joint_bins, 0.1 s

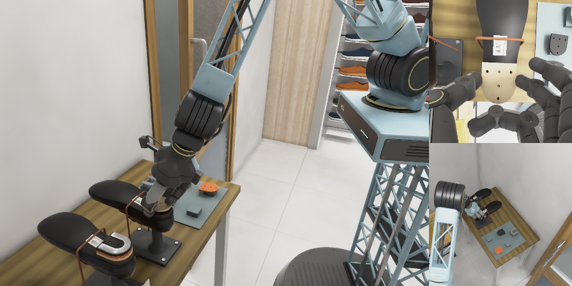R joints -25 43 10 108 116 -30 18, 696 304 168, 38 -15 -91, -34 -94 2, 49, tips 0 -40 176, 30 51 178, 0 32 178, -30 -25 119. Torso joints 607. Camera 514 920 648, 7 -89 -45, -100 -9 3

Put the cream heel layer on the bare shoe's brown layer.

128 129 128 128 127 128 129 57 128 128 128 128 128 128 128 128 128 128 128 128 128
